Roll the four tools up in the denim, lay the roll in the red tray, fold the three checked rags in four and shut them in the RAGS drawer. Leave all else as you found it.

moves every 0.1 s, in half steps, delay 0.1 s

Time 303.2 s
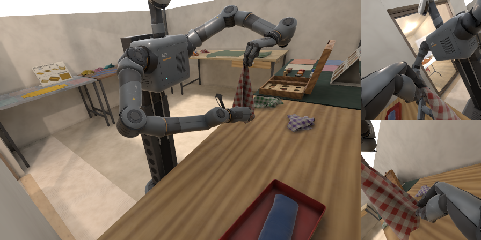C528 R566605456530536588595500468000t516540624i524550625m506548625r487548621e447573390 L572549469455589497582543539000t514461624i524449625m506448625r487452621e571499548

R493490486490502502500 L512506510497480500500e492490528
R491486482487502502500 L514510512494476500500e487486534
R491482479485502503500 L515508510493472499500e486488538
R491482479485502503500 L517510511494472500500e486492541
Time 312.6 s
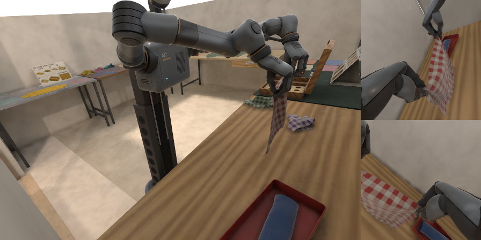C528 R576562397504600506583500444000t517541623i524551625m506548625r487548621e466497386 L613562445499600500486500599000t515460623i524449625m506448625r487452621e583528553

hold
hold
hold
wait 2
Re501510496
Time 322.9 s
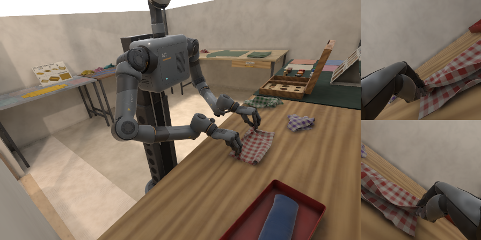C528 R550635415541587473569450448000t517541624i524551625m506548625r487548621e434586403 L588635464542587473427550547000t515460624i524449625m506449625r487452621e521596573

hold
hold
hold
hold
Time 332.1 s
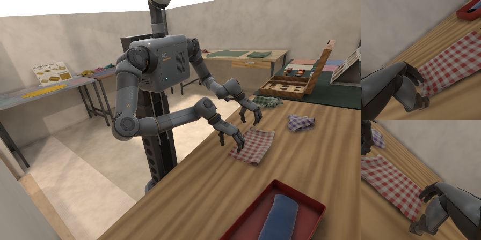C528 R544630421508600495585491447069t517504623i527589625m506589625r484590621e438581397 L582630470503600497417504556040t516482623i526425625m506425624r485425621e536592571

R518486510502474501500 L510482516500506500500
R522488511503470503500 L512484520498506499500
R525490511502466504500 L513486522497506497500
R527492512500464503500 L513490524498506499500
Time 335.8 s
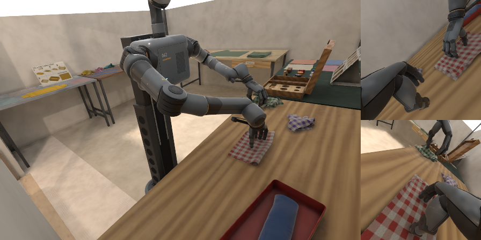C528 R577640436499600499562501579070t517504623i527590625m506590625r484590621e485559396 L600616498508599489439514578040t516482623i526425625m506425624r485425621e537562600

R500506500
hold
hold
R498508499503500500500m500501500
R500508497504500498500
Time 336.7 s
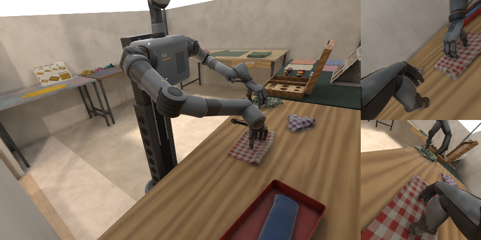C528 R577641436500600501562499578070t517503623i527590625m506590624r484590621e485560396 L600616498509599489439514578040t516482623i526425625m506425624r485425621e537562600

Rt500507500i500495500m500494500r500495500
Rt500513500i499489500m500489500r501489500
Rt500513500i499488500m500488500r501489500
Rt500513500i499488500m500488500r501488500
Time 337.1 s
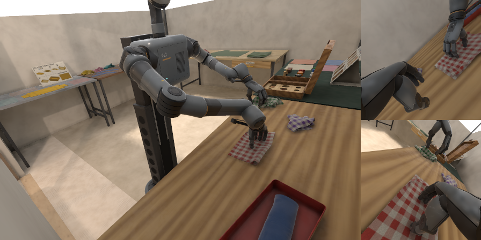C528 R577641436500600500562499578057t517509623i527582625m506583624r484583621e485560396 L600616498509599489439514578040t516482623i526425625m506425624r485425621e537562600

Rt500511500i499489500m500489500r501489500
Rt500510500i499494500m500495500r500495500
Rt501500500i500499500m500501500r500495500
Rt501503500i500497499m500499500r501494500
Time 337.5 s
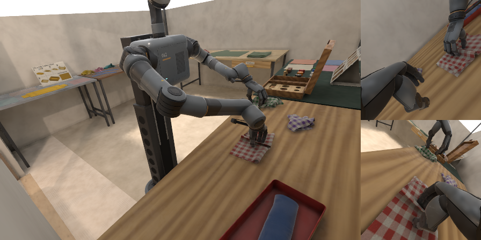C528 R577641436500600500562499578037t516519623i526572625m506572624r485572621e485560396 L600616498509599489439514578040t516482623i526425625m506425624r485425621e537562600

Rt501507499i499494499m500496500r501494500
Rt501508499i499494499
Rt501508499i500495499m500496499r500497500
Rt501507499i500496499m500497499r500497500
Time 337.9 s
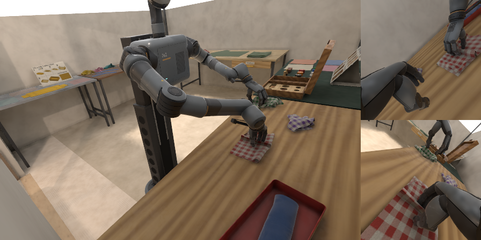C528 R577641436500600500562499579028t517523623i525566624m506569624r486566621e485560396 L600616498508599489439514578040t516482623i526425625m506425624r485425621e537562600

Ri500496500m500497500r500497500
Rr500497500
Rt500501500
Rm500498500r500497500
Rt500502500i500498500m500498500
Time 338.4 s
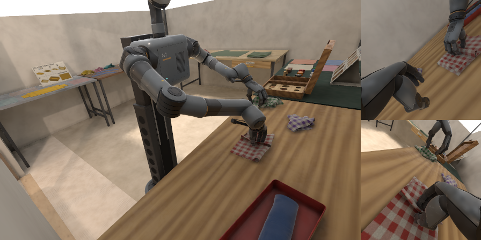C528 R577641436501600501562499578020t517528622i525562624m506565624r486561621e484560396 L600616498508599489439514578040t516482623i526425625m506425624r485425621e537562600

Rt501510498i500494498m500496499
Rt502519495i499489497m500493498r500498500
Rt502520494i499488496m500493498
Rt501515495i499491497m500494499r500497500
Rt501514495i499490497m500495499r500497500
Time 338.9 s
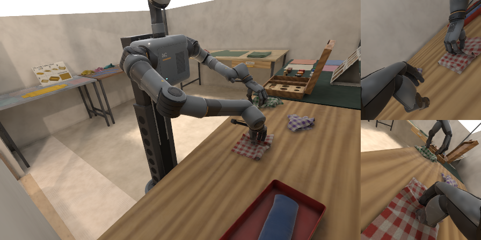C528 R577642436500600501562499578003t518538620i524557623m506559622r486559621e484560396 L600616498508599489439514578040t516482623i526425625m506425624r485425621e537562600

Ri499489497m500495499r500497500
Rt502515494i499488496m500495498r500497499
Rt502516494i499487496m500494499r500497499
Rt502517494r500497500
R498506499i499487495m500494498r500497500
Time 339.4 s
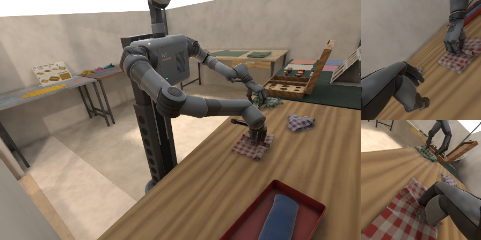C528 R577641436501600501562499578001t517538621i524556624m506556623r487554621e484560396 L600616498508599489439514578040t516482623i526425625m506425624r485425621e537562600

R498506499t502519493i499486495m500494498r500497500
Rm500493497
Ri499485494r500498500
Rt503520492i499484494m500493497r500498500
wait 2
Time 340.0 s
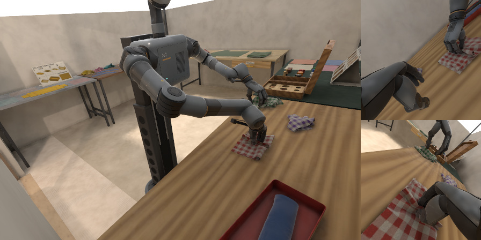C528 R577641436501600501562499578000t517538622i524555625m506554624r487550621e484560396 L600616498508599489439514578040t516482623i526425625m506425624r485425621e537562600

Rt503521491m500493497r500498500
hold
hold
R498502499i499484493m500493497
R498496499t503522491
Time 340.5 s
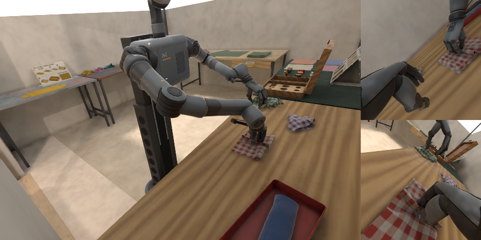C528 R577641436501600501562499578000t517538622i524555625m506554624r487549622e484560396 L600616498508599489439514578040t516482623i526425625m506425624r485425621e537562600

R501490498
R500480500m500493497
R500476500
R500474500499500502500
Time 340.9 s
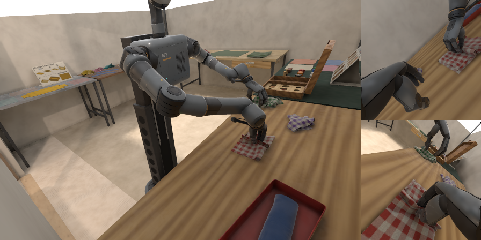C528 R577639436500600501562499578000t517538622i524554625m506553624r487548621e484559395 L600616498508599489439514578040t516482623i526425625m506425624r485425621e537562600

R500474500
R500474500t503522491
R500474500
R499470502
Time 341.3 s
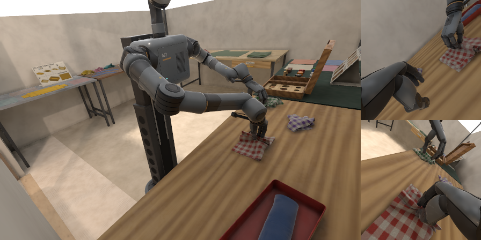C528 R577633436500600500562500578000t517538622i524554625m506553624r487548621e483556393 L600616498508599489439514578040t516482623i526425625m506425624r485425621e537562600

R500468500e501476490
R498466499m500492497
R498462499
R498458496500502500500i499483493
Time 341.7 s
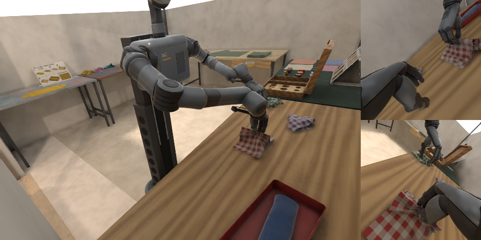C528 R577625436500600500562500578000t517538622i524554625m506553624r487548621e483551391 L600616498508599489439514578040t516482623i526425625m506425624r485425621e537562600

R495456496t503523490
R495456496500504500500
R497458495500504500500m500492496
R495462493500504500500
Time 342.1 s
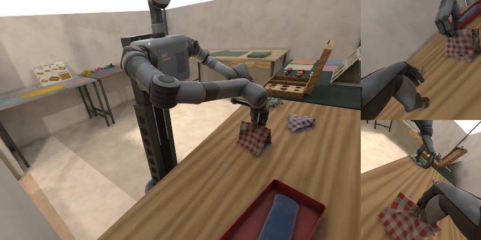C528 R577615435500600500564500577000t517538622i524554625m506553625r487548621e481547388 L600616498508599489439514578040t516482623i526425625m506425624r485425621e537562600

R495468493500504500500
R495472493500506500500
R494480492500506500500
R491486489500508500500
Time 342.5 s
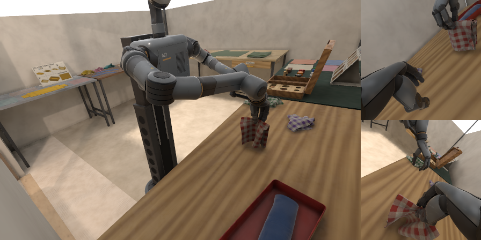C528 R576608434500600500566500575000t517538622i524554625m506553625r487548621e478543386 L600616498508599489439514578040t516482623i526425625m506425624r485425621e537562600

R486490483500512500500e482482487
R482492475500516500500
R476492467502520501500
R470494461502524501500
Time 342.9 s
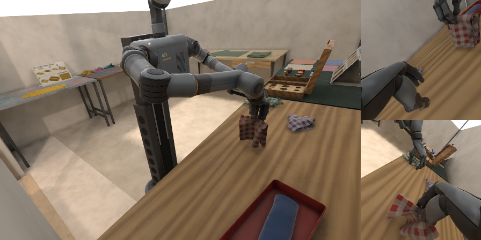C528 R573605430500600500573500569000t517538622i524554625m506553625r487548621e474540383 L600616498508599489439514578040t516482623i526425625m506425624r485425621e537562600

R465496455500530500500
R463496451500532500500
R461498447500534500500
R461498447500534500500
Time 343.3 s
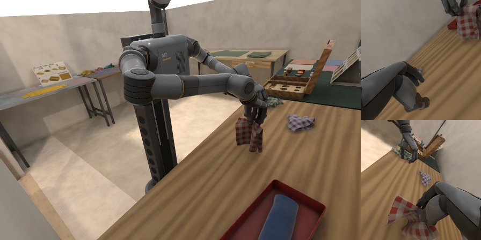C528 R566603420500600500585500552000t516538622i524554625m506553625r487548621e463538379 L600616498508599489439514578040t516482623i526425625m506425624r485425621e537562600

R466500456500530500500
R476502467500522500500
R487504481
R497502495499504502500
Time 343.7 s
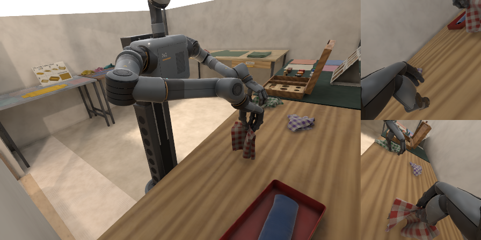C528 R559603411500600500595500532000t516538622i524554625m506553625r487548621e452537377 L600616498508599489439514578040t516482623i526425625m506425624r485425621e537562600

hold
hold
hold
hold
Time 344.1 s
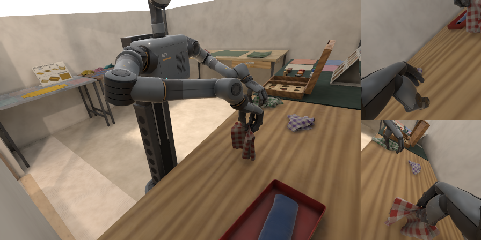C528 R558603410500600500595500530000t516538622i524554625m506553625r487548621e451537377 L600616498508599489439514578040t516482623i526425625m506425624r485425621e537562600

hold
hold
hold
hold
